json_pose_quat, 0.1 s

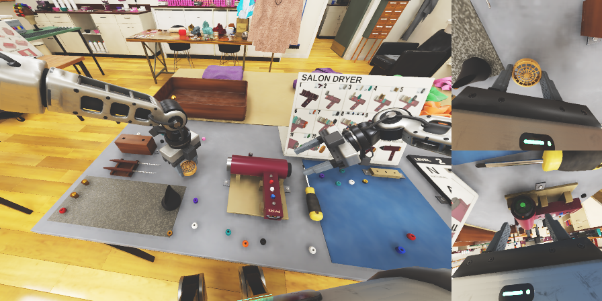R 377 -285 97, 12 73 -67, -99 15 -1, 72. L 445 76 40, 0 0 -100, 72 -70 1, 56. Base. Head -8 47. Camera 119 -11 456, 68 -9 -73, -13 -99 0
{"right": {"position": [0.377, -0.285, 0.097], "rotation": [0.311, -0.597, 0.693, 0.259], "gripper": 0.072}, "left": {"position": [0.445, 0.076, 0.040], "rotation": [0.003, 0.921, 0.390, 0.001], "gripper": 0.056}, "base": [0.000, 0.000, 0.000], "head": [-0.135, 0.821]}

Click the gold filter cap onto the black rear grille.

{"right": {"position": [0.384, -0.241, 0.123], "rotation": [0.286, -0.664, 0.629, 0.286]}, "left": {"position": [0.414, 0.076, 0.072], "rotation": [0.020, 0.920, 0.390, 0.022], "gripper": 0.050}}
